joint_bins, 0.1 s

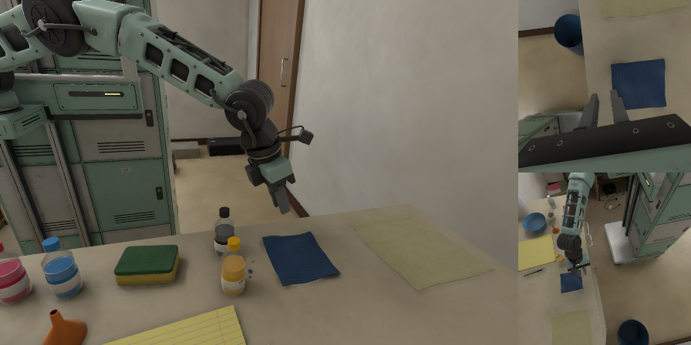R joints -52 70 15 48 -4 46 140, 589 537 877, 0 34 -94, 99 12 4, 22. Torso joints 689. Camera 1020 348 1166, -87 27 -42, 28 96 5

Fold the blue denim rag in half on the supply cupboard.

127 138 127 114 130 131 131 50 128
